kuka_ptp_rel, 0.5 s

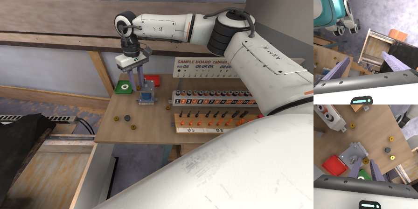R joints 100 23 -97 72 -81 89 -149, 556 -133 139, 1 0 -100, -29 96 0, 34. L joints -8 125 41 112 -46 101 -138, 318 305 345, 0 0 -100, 0 100 0, 128. Torso joints 345. Base. Head -26 50. Camera 138 -34 490, 58 -29 -77, -45 -90 0

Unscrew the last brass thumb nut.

R: PTP_REL {A1 0.46, A2 -0.25, A3 -0.81, A4 -0.12, A5 0.55, A6 -0.16, A7 28.06}
L: PTP_REL {A1 0.07, A2 -0.03, A3 0.01, A4 0.02, A5 0.02, A6 0.04, A7 0.02}
